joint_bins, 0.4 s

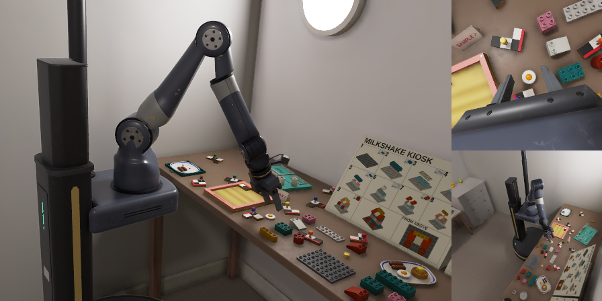R joints 44 41 110 -113 -15 -97, 413 -269 56, 44 -10 -89, -19 -98 2, 56. Torso joints 472. Base. Camera -535 -1084 609, 63 71 -30, 76 -64 8

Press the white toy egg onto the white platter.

128 134 129 150 130 105 99 128 128 128 128
